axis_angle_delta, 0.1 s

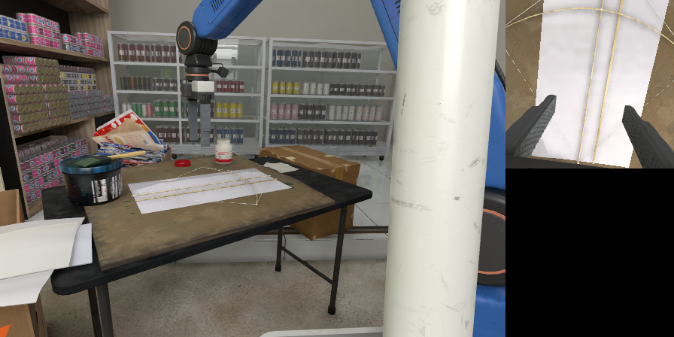R 771 410 164, 0 0 -100, -90 -43 0, 90. Camera -115 324 327, 96 -8 -27, -8 -100 3

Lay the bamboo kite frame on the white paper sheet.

position: 0.0 -0.1 0.6; rotation: -0.73 0.68 -0.08 0.2
